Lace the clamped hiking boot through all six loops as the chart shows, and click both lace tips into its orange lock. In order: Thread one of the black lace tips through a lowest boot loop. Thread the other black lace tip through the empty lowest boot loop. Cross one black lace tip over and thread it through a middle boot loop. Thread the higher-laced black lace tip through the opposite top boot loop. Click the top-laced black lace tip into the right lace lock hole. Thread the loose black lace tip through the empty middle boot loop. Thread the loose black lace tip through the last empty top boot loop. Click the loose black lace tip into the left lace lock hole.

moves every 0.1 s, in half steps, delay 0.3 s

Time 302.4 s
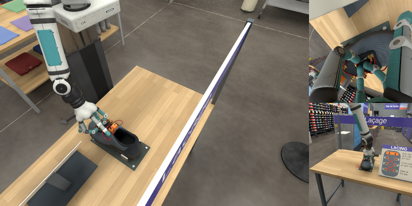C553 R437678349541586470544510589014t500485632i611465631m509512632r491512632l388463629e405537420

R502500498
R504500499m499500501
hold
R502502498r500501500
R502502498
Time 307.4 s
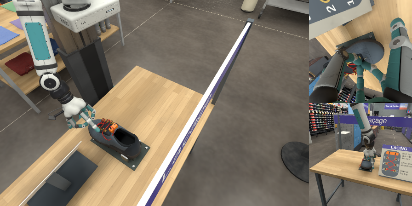C553 R424675353537589475540508591002t500493633i601467638m506508633r493508632l403469641e398532422

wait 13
R493498505
R482496509500498502500
R470492513
R459490518500500502500
R452492521499500504500
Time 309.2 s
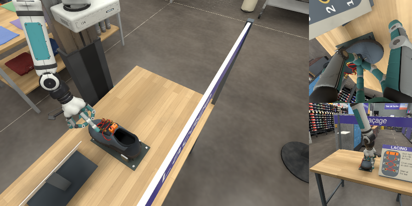C553 R423675353537590475540509591002t500493633i598468640m506508633r493508632l403469641e398532422

R448492520499498504500
R448490520
R448490522502498502500
R448490522501498504500
R450490523
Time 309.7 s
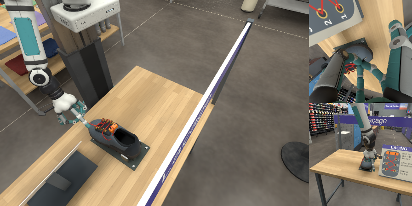C553 R411673357535590475539510592002t500493633i598468640m506508633r493508632l403469641e393529425

R450490523499500504500
R448492522501498504500
R448492522501498504500
R448490520499498504500
R450490521499498504500
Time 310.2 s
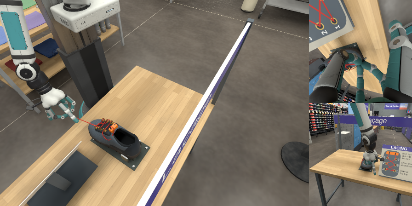C553 R397671363533592476537511592002t500493633i598468640m506508633r493508632l403469641e385525428

R450490523501498504500
R448490522
R448490520499500504500
R452492521
R456492520501498504500
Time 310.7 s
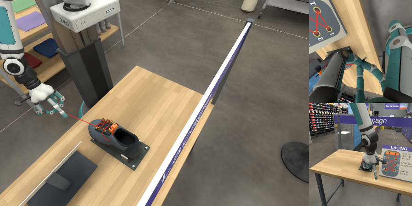C553 R383669368530593477535511593002t500493633i598468640m506508633r493508632l403469641e378523431

R467494515
R480496509
R491498507
hold
hold
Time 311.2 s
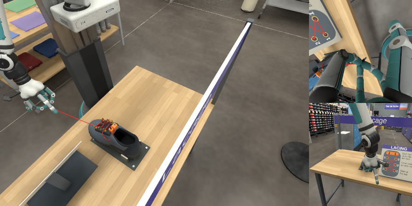C553 R371667372528593478534512593002t500493633i598468640m506508633r493508632l403469641e373521435

hold
hold
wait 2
R493496505
R485496508
R472494512
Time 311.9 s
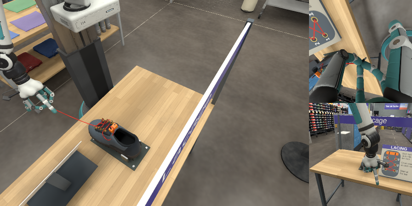C553 R371667373528593478534512593002t500493633i598468640m506508633r493508632l403469641e372521435

R461494516
R457494518
R461496514500496502500
R484508500499486504500
R507522483501476504500
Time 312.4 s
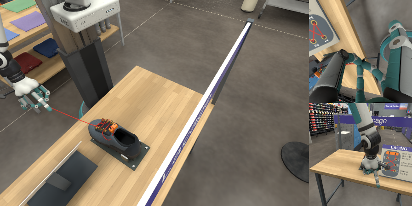C553 R364666375528593478534512593002t500493633i598468640m506508633r493508632l403469641e369520437

R521532471503470507500
R525536468503466509500
R529538468501464508500
R528536466501464508500t500504497i499501501r502499498
R528534466500466510500t500505496i497501502r503498498l503500501
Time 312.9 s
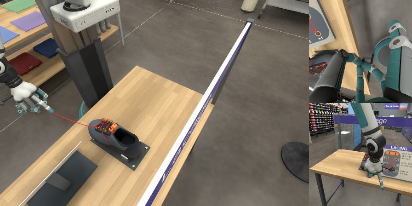C553 R363671372528595484515512598002t500493633i598468640m506508633r493508632l403469641e367525433

R530534464500466510500i495502503m496495496l505501502
R530532464498464510500t500506495i494502503r503498497l505501503
R528530464498464510500t500505496i495502503r503498498l504501502
R530530464498466512500t500506495i496501502r503498497l503501502
R530528462498466512500m495494495r503497497
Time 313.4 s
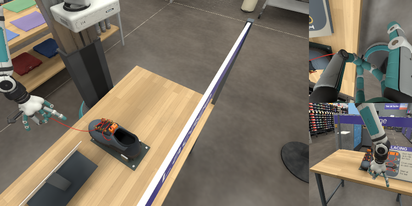C553 R369681363524597493485511598002t500493633i595469642m506508633r493508632l406469642e372537423

R531528460498466512500m496495495l502501501
R531528460498466512500m495494495
R532528463498466512500t500507495r504497497
R532526463498466512500
R530526462498468512500t500506495m496494495r503498497
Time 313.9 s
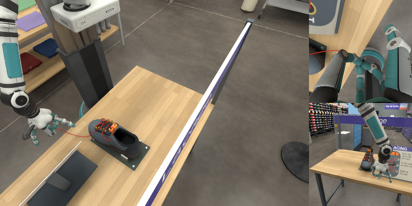C553 R378690351514599500450507586002t500493633i590471645m506508633r493507632l410471645e380548416

R526526464498468512500m496495496r503498498
R516528464496474510500t500505496i499501501
R503532466497482506500
R491532468
R480530471500498502500
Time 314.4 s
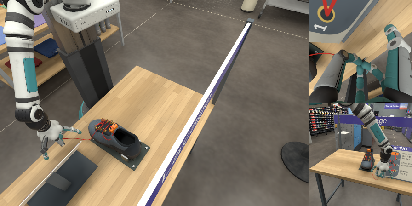C553 R385697342504600501427502568002t500493633i590471645m506508634r493507632l411471645e389561411

R478522474
R481514479498500500500
R486506484
R487504490
hold
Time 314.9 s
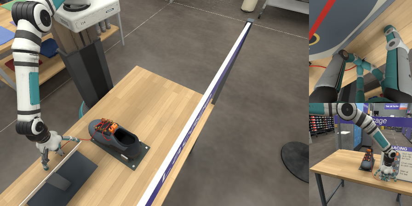C553 R382706332500600501422499562002t500493633i589471646m506508634r493507632l411471645e389577410

R498500502
Rt500506495
Rm496494495r504497497
Ri501500499
R500502502t500503496i504499498m497496496r502499498l494498497
R500506502t500497498i515495491m500501498r500502500l487496492
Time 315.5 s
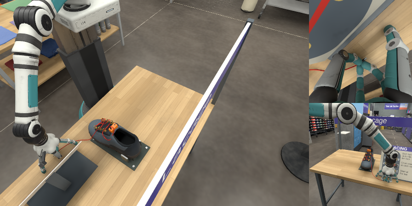C553 R380707330500600500422500562002t500493633i589471646m506508634r493507632l411471645e387582410

R499506504t500493499i521493487m503504499r498504501l481494488
R499506504t500492500i518494487m503505500r498505501l486495491
R500504502i514496489l490497493
Ri506498494m501502500l493498494
R499500504i503499497
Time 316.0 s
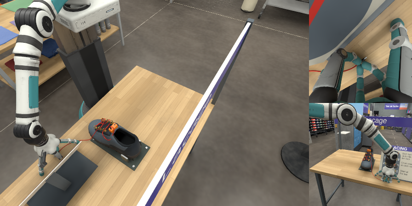C553 R380709330500600500422500562008t500489632i604466636m507509632r492509632l397467637e387583410

hold
hold
Rt500498502
hold
hold
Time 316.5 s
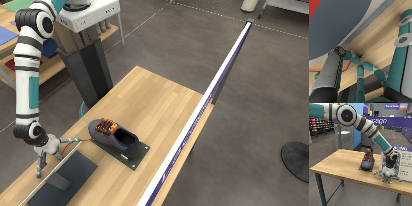C553 R380709330501600500422500562014t500486631i613463629m509512632r491512633l388464630e387584410

R499494504t500498503
R499486504
R497476504
R491468507500498500500t500500499
R479460515500494500500t500501499
R470454522502484500500
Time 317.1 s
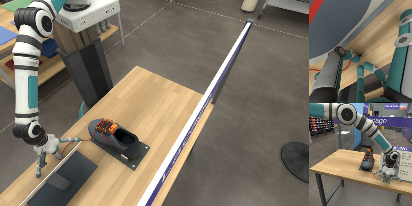C553 R380708330501600501422500562015t500484634i613463629m509512632r491512633l388464629e387583410

R472458524502456498500t500501499
R476466523505430497500
R479470521505416497500
R479472521505410497500
R481474519505408497500
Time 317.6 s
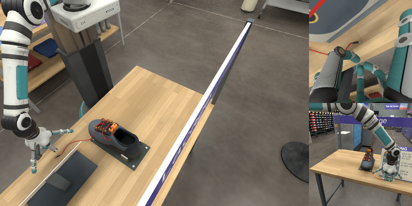C553 R374698334501600502409500542014t500485633i613463629m509512632r491512633l387464629e384570410

R483476516505408495500
R489484504503408494500
R497494495501408496500
R507504483499408496500
R514512478497408495500
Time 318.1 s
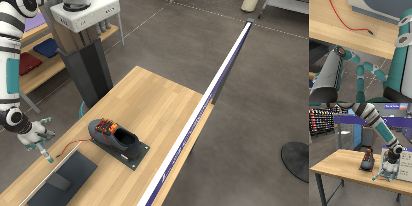C553 R369691338501600507408504460014t500485632i613463629m509512632r491512633l387464629e381564412

R514514474497408495500
R514512474497410495500
R514512474494410497500
R514514474494410497500
R514512476496414497500
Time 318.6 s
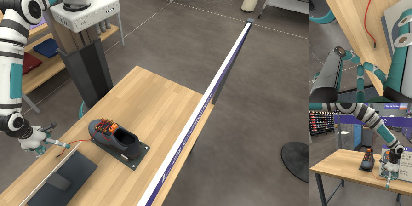C553 R371694332500600505471505404014t500485632i613463629m509512632r491512633l387464629e383570411

R512510478496420499500
R509508481496434499500
R508506487496450499500
R505504491496466499500
R503502496498480500500
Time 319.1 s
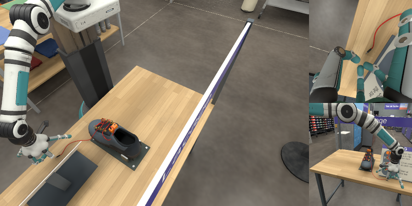C553 R375698325499600501548502412014t500485632i613463629m509512632r491512633l387464629e385579410

R502498500500490500500
hold
hold
R500498502
hold
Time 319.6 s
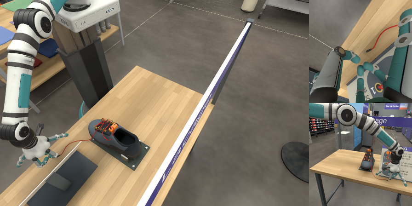C553 R376699323499600500567501426014t500485632i613463629m509512632r491512633l387464629e386584410

hold
R503500507498500500500
R509506509496500497500
R518512515495500495500
R524518518493498493500
R525522520493498493500
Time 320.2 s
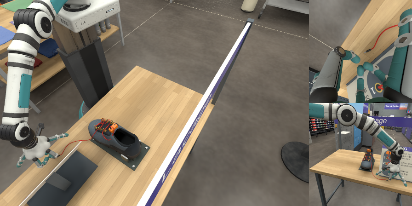C553 R376699323499600500567500425014t500485632i613463629m509512632r491512633l387464629e386583410

R522522518493498493500
R517520511495498495500
R509520507
R503518505
R502512502
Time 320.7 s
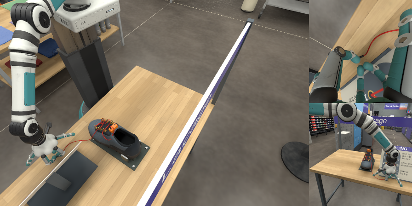C553 R382705327505600494567492427014t500485632i613463629m509512632r491512633l387464629e387578410

R500504500
R500500502
hold
hold
hold
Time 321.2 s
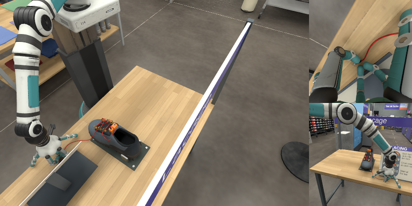C553 R383709327506600493568491427014t500485632i613463629m509512632r491512633l387464629e387582410

hold
R501500504
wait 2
R500496502
hold
Rt500502500m499499500r501499500
Rt500505500m497496500r503496500
hold
Rt500505500m497496500r503496500
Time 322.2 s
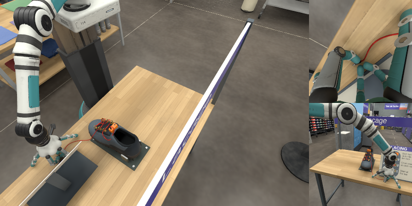C553 R383709327506600493568491427014t500485632i613463629m509512632r491512633l387464629e387582410

Rt500505500m497496500r503496500
Rt500505500m496496500r504496500
Rt500503500m496495501
Rt500500499m495494500r501499498
Rt500503498i500500501m497497497r503497497
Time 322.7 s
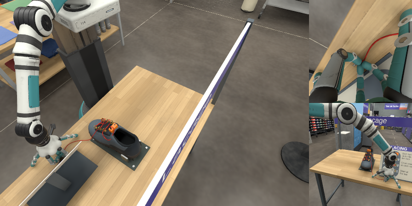C553 R383709327506600493568491427005t500491632i613463629m507508633r493509633l387464629e387582410

Rt500505496i497501503m496497494r504495495l504501504
Ri495502505l506502505
Ri494502505
Ri494502505m496497497l506502505
Ri494502505l506502505
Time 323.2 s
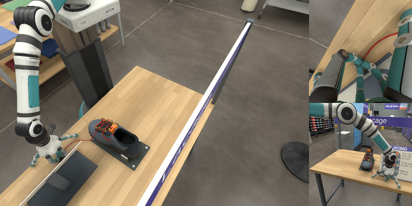C553 R383709327506600493568491427001t500492634i613463629m506505635r493507634l388464630e387582410

R499492504i494502505l506502505
R497484504i494502505l506502505
R497476506
R498468510500504500500
R505462521502508502500l500499500
